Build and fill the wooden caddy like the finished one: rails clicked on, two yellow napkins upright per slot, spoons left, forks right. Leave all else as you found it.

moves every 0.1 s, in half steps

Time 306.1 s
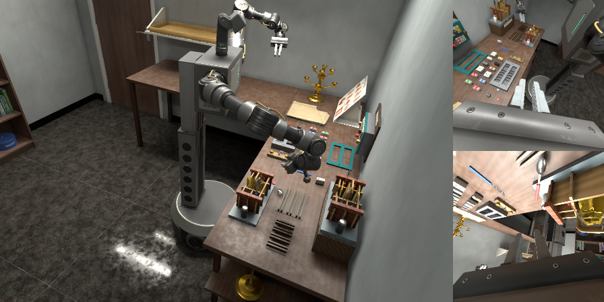C536 R584718524476563574422534447024e543639489 L592648725485560422402502520015e528590771

R505628531472524552500e568582554
R499628528473520545500e561584561
R497622520481514529500
R497614511488508517500
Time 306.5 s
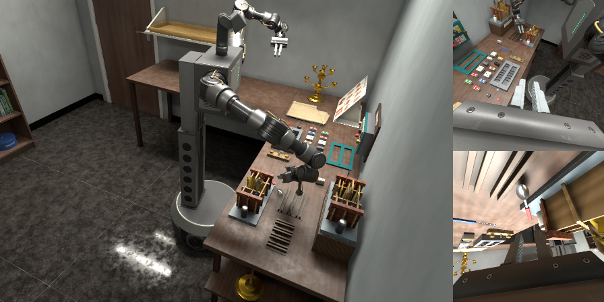C536 R584743529467566567411502455024e556656501 L592648725485560422402502520015e528590771

R498586504
R499558501
R500528497
hold
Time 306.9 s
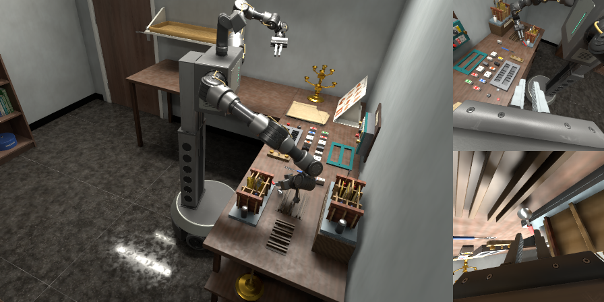C536 R584754529467566567411500455024e560666508 L592648725485560422402502520015e528590771

hold
hold
hold
R494516508499500501500
R490530515
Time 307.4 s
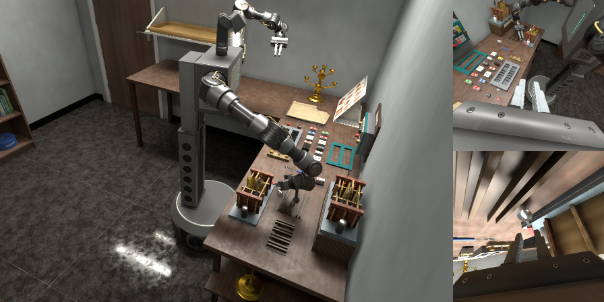C536 R583756530466567566411500455024e559667508 L592648725485560422402502520015e528590771

R487538518
R490532515
R493520510
hold
